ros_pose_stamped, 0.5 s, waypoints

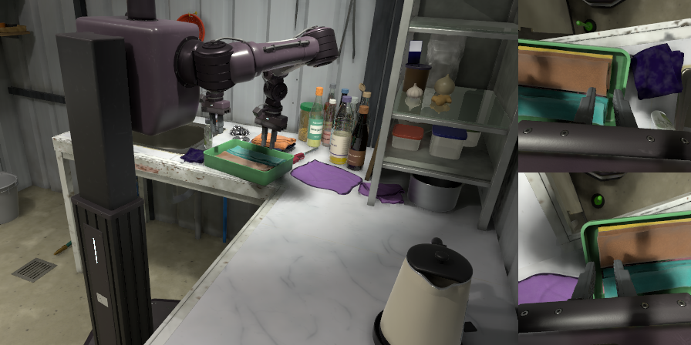R 497 -140 150, 0 8 -100, 4 100 8, 25. L 505 103 150, 0 -8 -100, 4 100 -8, 24. Camera -711 -839 676, 78 47 -42, 54 -84 5
right_pose: {position: {x: 0.4969, y: -0.1401, z: 0.1501}, orientation: {x: 0.018, y: 0.999, z: 0.042, w: 0.002}}
right_gripper: {position: 0.0251}
left_pose: {position: {x: 0.5050, y: 0.1026, z: 0.1504}, orientation: {x: -0.019, y: -0.999, z: 0.042, w: 0.000}}
left_gripper: {position: 0.0239}

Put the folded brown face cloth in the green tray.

right_pose: {position: {x: 0.4551, y: -0.1631, z: 0.2005}, orientation: {x: 0.018, y: 1.000, z: 0.015, w: 0.000}}
right_gripper: {position: 0.1026}
left_pose: {position: {x: 0.4656, y: 0.1276, z: 0.2007}, orientation: {x: -0.019, y: -1.000, z: 0.012, w: 0.001}}
left_gripper: {position: 0.0990}
